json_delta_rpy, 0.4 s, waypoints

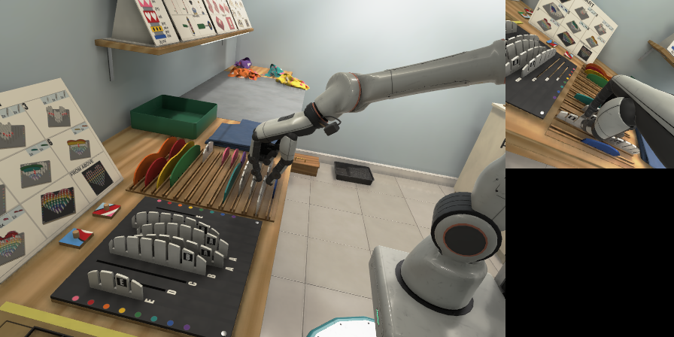R 512 -71 909, 8 0 -100, 100 -1 8, 0, tips 21 52 176, 23 81 178, 9 62 105, -14 57 93, -31 56 85. Base. Camera 407 641 1302, 17 -87 -46, -96 -25 12

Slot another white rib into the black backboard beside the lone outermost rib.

{"arm": {"position": {"x": 0.3, "y": 0.2, "z": -22.5}, "rotation": {"roll": 0.0, "pitch": 0.0, "yaw": -0.1}, "thumb": {"thumb_x": 0.0, "thumb_y": 4.0, "thumb_z": 0.0}, "index": {"index_x": 0.0, "index_y": -5.0, "index_z": 0.0}, "middle": {"middle_x": 0.0, "middle_y": 0.0, "middle_z": 0.1}, "ring": {"ring_x": -0.1, "ring_y": -0.6, "ring_z": -0.5}, "little": {"little_x": 0.2, "little_y": 0.1, "little_z": 0.0}}, "base": {"forward": 0.0, "left": 0.1, "turn_left": 0.0}}
